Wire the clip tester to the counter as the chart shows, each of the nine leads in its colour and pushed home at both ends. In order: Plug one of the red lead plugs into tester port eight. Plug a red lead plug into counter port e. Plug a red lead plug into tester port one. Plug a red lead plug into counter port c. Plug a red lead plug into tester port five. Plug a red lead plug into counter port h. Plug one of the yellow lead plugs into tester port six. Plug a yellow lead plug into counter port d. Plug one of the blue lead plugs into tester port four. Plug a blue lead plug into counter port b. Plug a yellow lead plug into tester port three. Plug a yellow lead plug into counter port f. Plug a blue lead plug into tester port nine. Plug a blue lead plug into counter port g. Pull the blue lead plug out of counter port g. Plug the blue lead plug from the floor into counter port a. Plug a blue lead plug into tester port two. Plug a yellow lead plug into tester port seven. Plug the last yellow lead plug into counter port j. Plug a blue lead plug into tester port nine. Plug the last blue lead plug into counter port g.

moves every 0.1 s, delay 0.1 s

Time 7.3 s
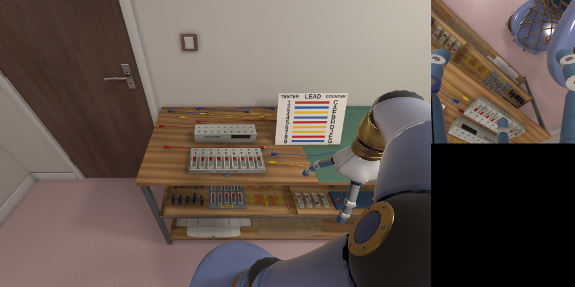C544 R579613324499600500403499474142t500418647i571541647m429541647e533535259 E485544

hold
B502502499
B508506495
B516511490
B524517485
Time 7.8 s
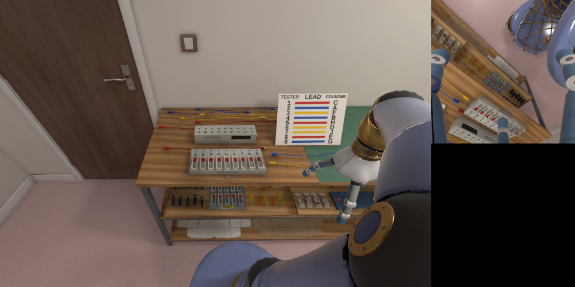C544 R579613324499600500403499474142t500418647i571541647m429541647e534535258 E485544

B531522480
B538526476
B543530474
B546532472
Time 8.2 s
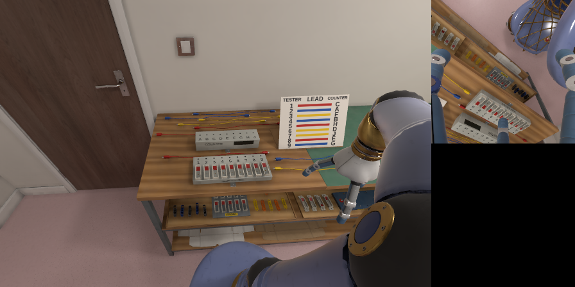C544 R579613324499600500403499474142t500418647i571541647m429541647e535535257 E485544

B548533470
B549534469
B548534470
B545532472
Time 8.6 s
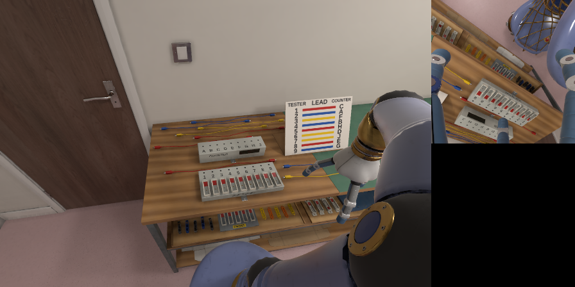C544 R579613324499600500403499474142t500418647i571541647m429541647e536535257 E485544

B542529474
B537526477
B530521482
B523516486
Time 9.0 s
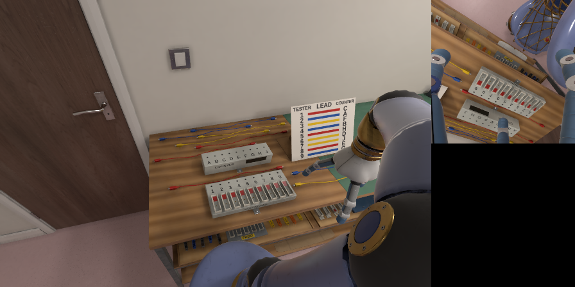C544 R579613324499600500403499474142t500418647i571541647m429541647e535535257 E485544

B515511490
B507506495
hold
hold
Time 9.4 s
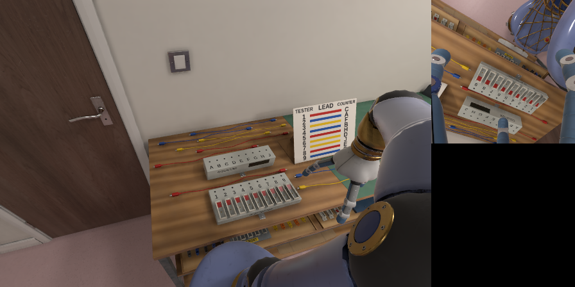C544 R579613324499600500403499474142t500418647i571541647m429541647e533535259 E485544

hold
hold
hold
R485505506500506500500t500502500i499499500m501499500
R470511511500513501500t500507500i494497500m506497500
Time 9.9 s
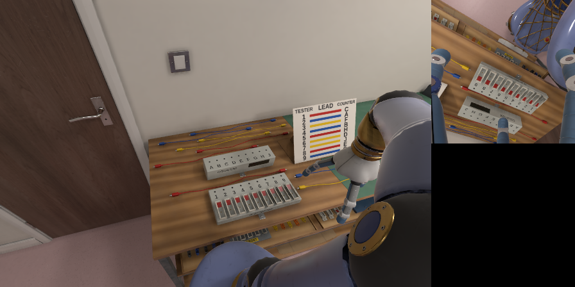C544 R579613324499600500403499474142t500418647i571541647m429541647e533535259 E485544

R462514514499519502500t500512500i490494500m510494500
R461514515499523503500t500511500i490495500m510495500
R462513514499526503500t500508499i491495499m509495499
R464513513499527503500t500506500i491495500m509495500
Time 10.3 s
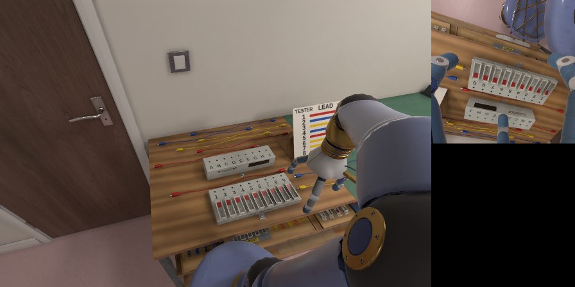C544 R564619330497600499400497501125t500430647i561535647m439535647e532535259 E485544

R467512513498527504500t500505500i491494500m509494500
R469511513498527504500t500506500i490494500m510494500
R470511511497528504500t500507500i490494500m510494500
R471511510497528505500t500508500i490494500m510494500
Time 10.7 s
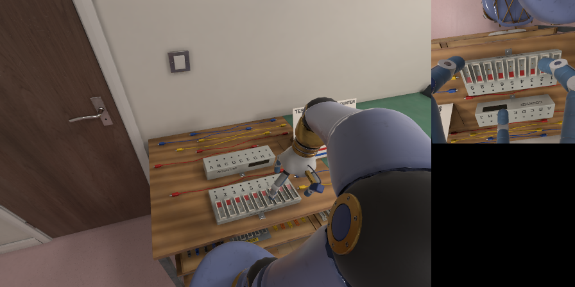C544 R549624336493600498409494541102t500437647i550529647m450529647e531535263 E485544

R472510511496527505500t500508500i490494500m510494500
R473509511496527505500t500508500i490494500m510494500
R474510511495527505500t500508500i489494500m511494500
R475510510494527505500t500509500i489494500m511494500
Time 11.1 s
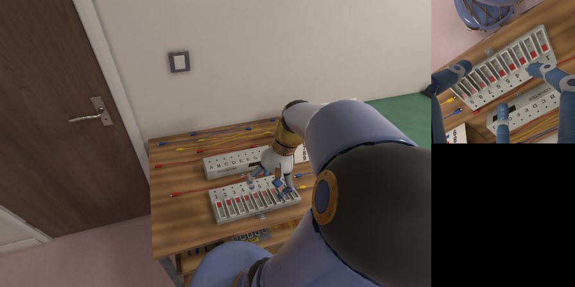C544 R536629340485599496434494575077t500447647i538522647m462522647e530534269 E485544

R475509510494527505500t500512500i489494500m511494500
R475509509493527506500t500512500i489494500m511494500
R475509509492526506500t500512500i490494500m510494500
R476509510492526505500t500512500i495497500m505497500
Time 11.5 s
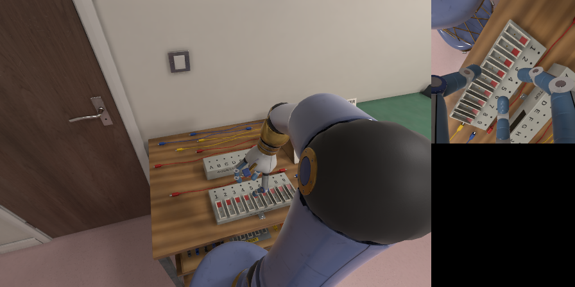C544 R525633345476597493471499596048t500461647i525514647m475514647e529534277 E485544

R476509510491526505500t500512500i496498500m504498500
R475509510490526506500t500502499i496498498m504498498
R475510511490525506500t500508497i486492494m514492494
R475510510489525506500t500505500i500499500m500499500
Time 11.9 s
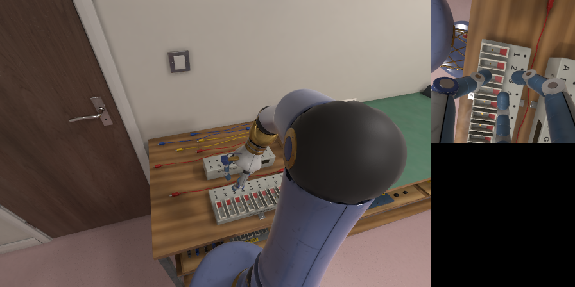C544 R513637349466594490509513599030t500474647i518511647m482511647e528536286 E485544

R474510510488525506500t500503501i503502502m496502502
R474510511487524506500i505503502m495503502
R473510511487523507500t500501501i503502501m497502501
R472510511486523507500
